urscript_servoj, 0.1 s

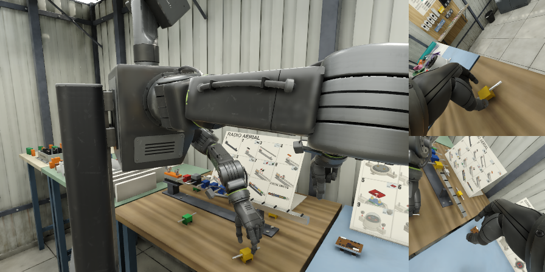R joints 100 83 -111 127 89 -44 -8, 413 -252 213, 0 0 -100, 64 77 0, 19, tips 13 17 105, 12 62 105, 5 36 62, -8 34 55, -18 33 50. L joints 57 9 -103 108 39 -50 24, 271 -154 47, 0 0 -100, -6 100 0, 27, tips 12 -12 104, 12 -67 105, 5 -37 62, -9 -34 56, -18 -34 49. Torso joints 833. Base. Camera -88 -641 454, 42 89 -17, 90 -43 -1
servoj([1.7471, 1.4535, -1.9444, 2.2241, 1.5475, -0.7618, -0.1368]) # right
rq_move(194) # right
set_thumb([0.013, 0.017, 0.105]) # right
set_index([0.012, 0.062, 0.105]) # right
set_middle([0.005, 0.036, 0.062]) # right
set_ring([-0.008, 0.034, 0.055]) # right
set_little([-0.018, 0.033, 0.050]) # right
servoj([0.9934, 0.1551, -1.7999, 1.8766, 0.6793, -0.8647, 0.4115]) # left
rq_move(170) # left
set_thumb([0.012, -0.012, 0.104]) # left
set_index([0.012, -0.067, 0.105]) # left
set_middle([0.005, -0.037, 0.062]) # left
set_ring([-0.009, -0.034, 0.056]) # left
set_little([-0.018, -0.034, 0.049]) # left
set_torso([0.833])
set_base([0.000, 0.000, 0.0000])

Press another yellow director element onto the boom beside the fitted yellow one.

servoj([1.7470, 1.4522, -1.9444, 2.2252, 1.5454, -0.7614, -0.1333]) # right
rq_move(195) # right
set_thumb([0.012, 0.018, 0.104]) # right
set_index([0.012, 0.061, 0.105]) # right
set_middle([0.005, 0.037, 0.062]) # right
set_little([-0.018, 0.033, 0.049]) # right
servoj([0.9930, 0.1564, -1.8000, 1.8770, 0.6780, -0.8647, 0.4115]) # left
set_thumb([0.013, -0.012, 0.105]) # left
set_index([0.013, -0.066, 0.105]) # left
set_base([0.000, 0.000, 0.0001])
